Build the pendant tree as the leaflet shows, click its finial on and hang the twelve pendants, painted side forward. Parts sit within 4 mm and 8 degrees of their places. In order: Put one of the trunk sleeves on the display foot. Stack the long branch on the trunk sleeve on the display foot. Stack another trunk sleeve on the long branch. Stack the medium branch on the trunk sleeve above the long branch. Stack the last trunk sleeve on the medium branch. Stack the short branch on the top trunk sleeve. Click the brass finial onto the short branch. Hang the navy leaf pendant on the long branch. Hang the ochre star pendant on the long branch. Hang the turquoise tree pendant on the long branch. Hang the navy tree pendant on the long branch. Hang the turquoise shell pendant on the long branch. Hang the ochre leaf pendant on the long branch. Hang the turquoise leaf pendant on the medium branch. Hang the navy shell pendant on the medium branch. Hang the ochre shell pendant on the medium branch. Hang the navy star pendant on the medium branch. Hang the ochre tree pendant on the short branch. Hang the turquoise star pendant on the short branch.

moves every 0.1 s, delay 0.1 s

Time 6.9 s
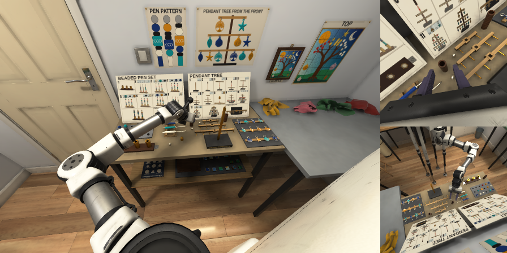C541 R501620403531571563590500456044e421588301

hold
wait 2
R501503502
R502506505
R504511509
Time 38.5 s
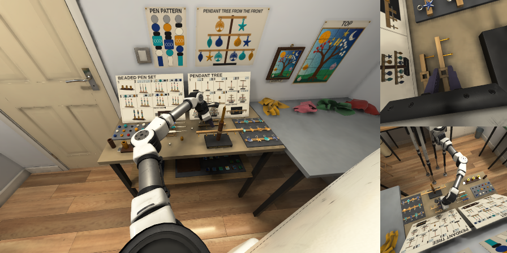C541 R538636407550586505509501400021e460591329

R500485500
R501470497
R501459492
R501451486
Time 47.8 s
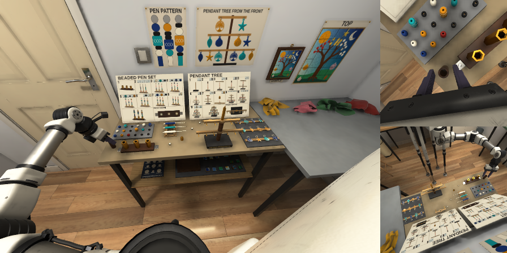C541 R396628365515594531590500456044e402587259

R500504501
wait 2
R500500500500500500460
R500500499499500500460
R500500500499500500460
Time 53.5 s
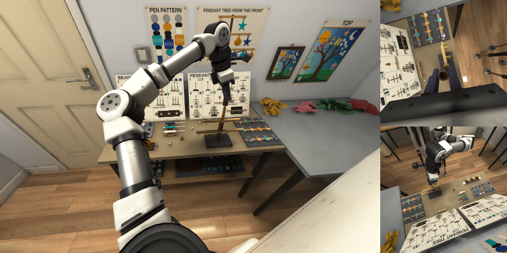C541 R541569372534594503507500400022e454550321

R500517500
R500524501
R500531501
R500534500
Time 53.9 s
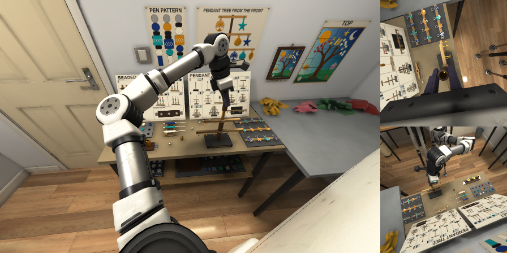C541 R541577372534594502507500400022e452555321

R500531500
R500521500
R500511500
hold
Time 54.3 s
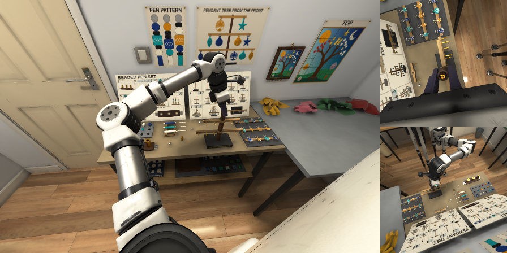C541 R541588372534594503507500400022e450560322

hold
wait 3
R500502501
R500501501500500500514
hold
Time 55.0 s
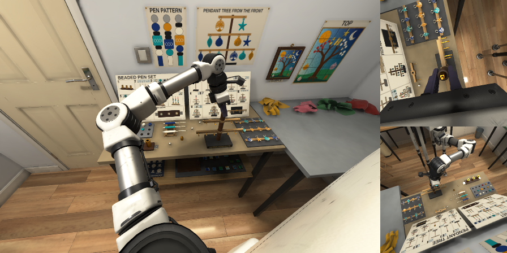C541 R541588372534594502507500400022e450560322

hold
hold
hold
hold
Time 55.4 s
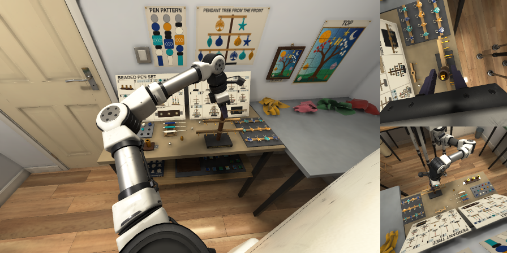C541 R541588372534594503507500400036e450560322

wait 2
R498494499
R495487499
R491479500
R487476502500500499500
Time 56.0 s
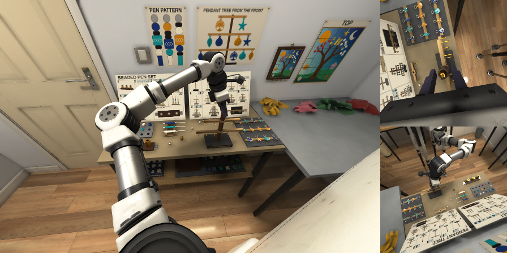C541 R540585371534594503507500400036e449558321

R478488511500500496500
R471506522500500492500
R478525533500500491500
R492535537501500492500
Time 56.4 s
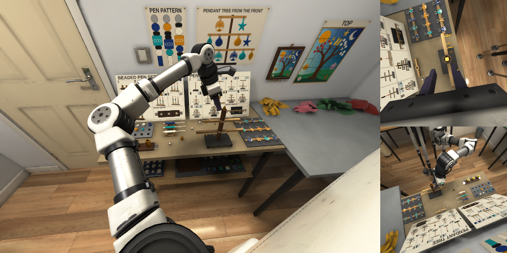C541 R531582378541591503507500400036e444563319

R502540538501500493500
R505541538501500494500
R506542539501500495500
R507542539501500496500
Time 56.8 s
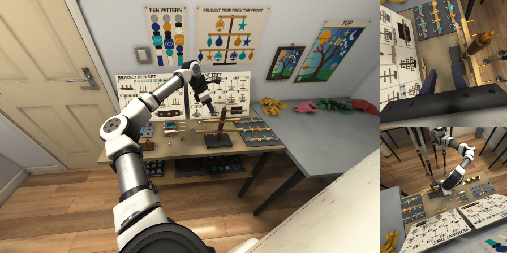C541 R531597392549587503507500400036e447572323

R506542539501500496500
R505541538501500496500
R503537535501499496500
R501532530
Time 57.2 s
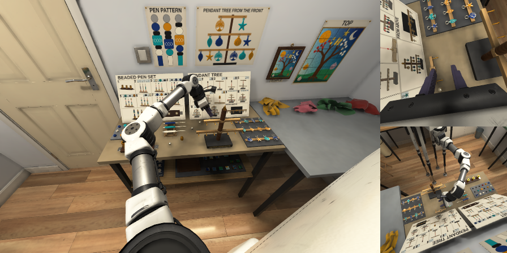C541 R533616410555583503507500400036e460584329

R501522521501500498500
R501513513
R500506507
hold
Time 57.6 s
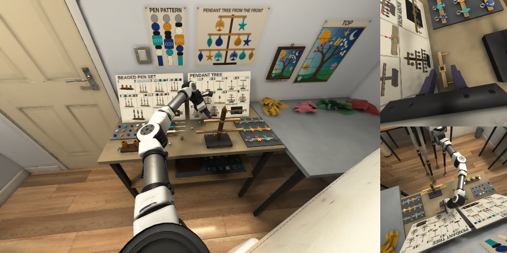C541 R534624417557582503507500400036e467586332

hold
hold
hold
R502503500
R503507501
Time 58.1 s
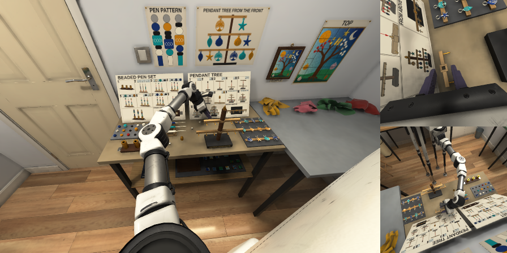C541 R534625418557582504507500400036e467586332

R505513501500499500500
R507516502
R508518502
R507517502
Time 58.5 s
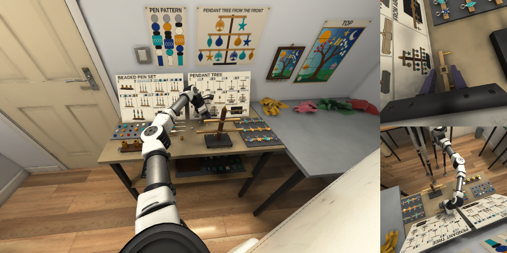C541 R536631418557582504508500400036e469589332

R505513501500499500500
R503508501
R502507501
hold
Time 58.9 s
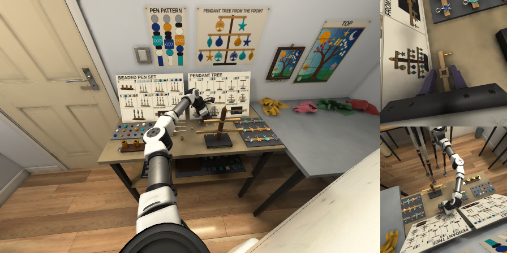C541 R538634419557582505509501400035e470591332

R501505500499500500464
R500504500
hold
hold
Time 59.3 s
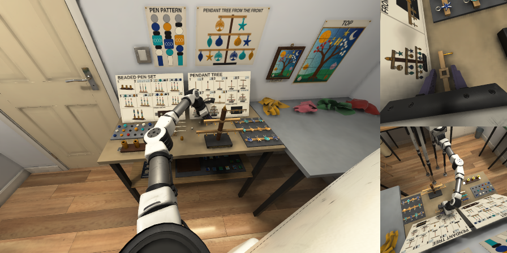C541 R538635419557582505509500400036e471591332

hold
hold
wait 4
R500494500
R500486499
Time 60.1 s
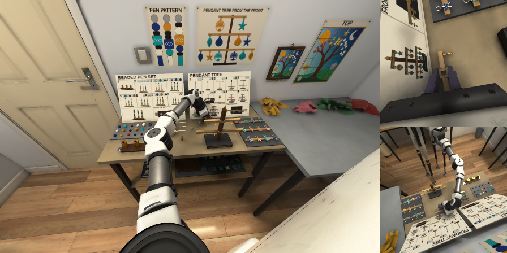C541 R538635419557582505509500400021e470591332

R501474496
R501464491
R502456484
R503454478500501500500
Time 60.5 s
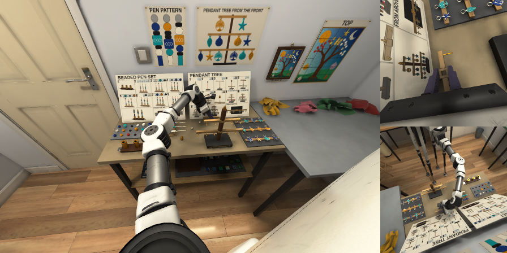C541 R538623416557582505509500400021e466585331

R504454474
R504454473
R505454473
R505454472
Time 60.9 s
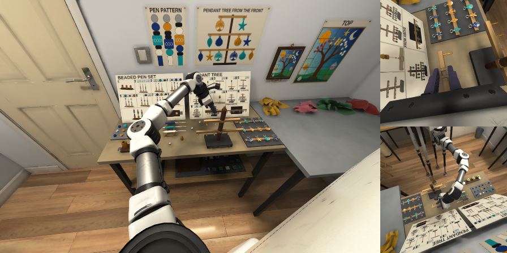C541 R539606407557582505508501400021e459579329

R505456471
R505456471
R505458471
R505461472
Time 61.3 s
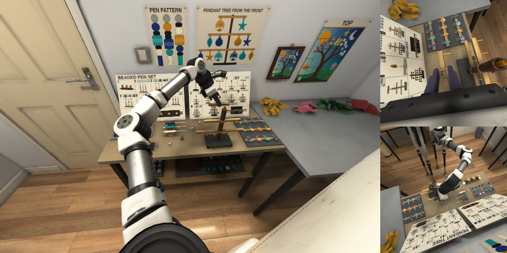C541 R541585394557582505508500400021e453568325

R504469475
R503476479
R501485485
R500491490500501500500
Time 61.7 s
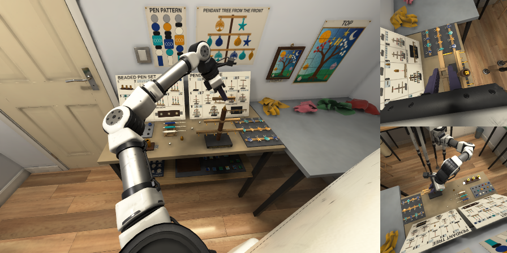C541 R543573384557582505508500400021e450562323

hold
R501499499
hold
hold
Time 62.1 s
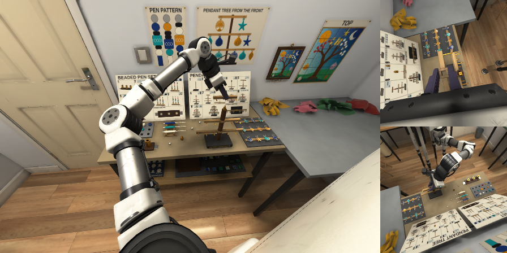C541 R543571382557582504507500400021e450562322

hold
R499501495
R499501490
R498501484
R498502480
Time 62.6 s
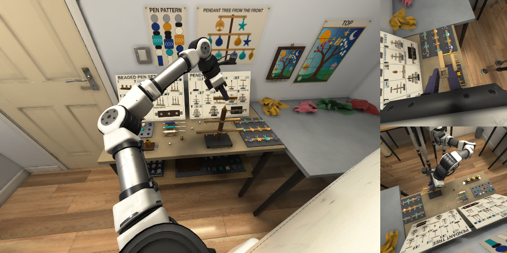C541 R543572379557582504507500400021e448562321

R499503480e489505495
R499505484e490508496
R499509491
R499512497
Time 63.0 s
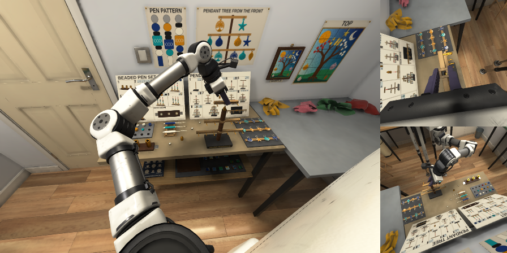C541 R542574372557582505507501400021e443565319

R500513500
R500512500
R500510500
R501508500
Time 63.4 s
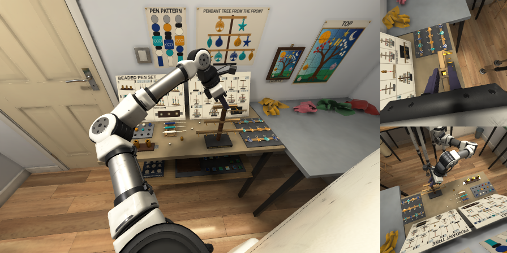C541 R542579372557582505507500400021e442568319

R501504500
hold
hold
hold
hold
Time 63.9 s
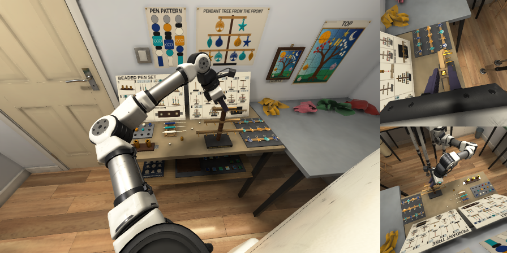C541 R542580371557582504507500400021e442569319

R501500500500500500513
hold
hold
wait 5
R497494500
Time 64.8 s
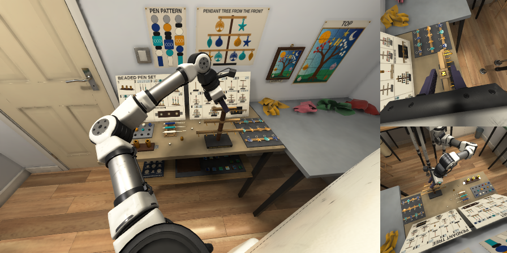C541 R542580371557582504507500400034e442568319

R492488500500500500497
R485481499
R478480498500498501500
R464490498499493503500
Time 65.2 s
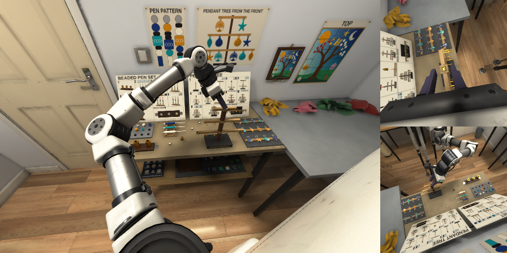C541 R536574371557582505508501400031e440565317

R452505498499488505500
R449522500498486506500
R453535501498486506500
R460543503498487506500
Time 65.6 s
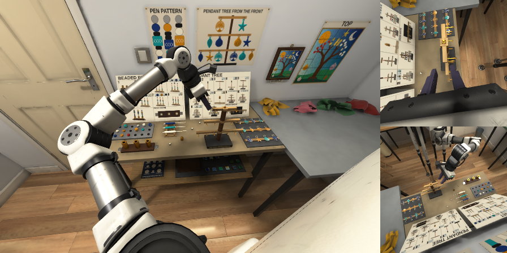C541 R516581371549586513527500404031e427567307

R463547504498488506500
R467549504498488505500
R468551504498489504500
R469551504498490504500
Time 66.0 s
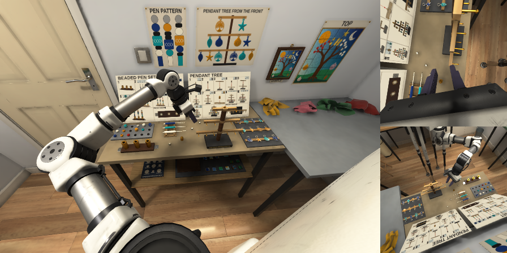C541 R504599373541590518541500409031e421571300

R470550504498490504500
R473545504498491504500
R477539503499493503500
R484527503499495502500
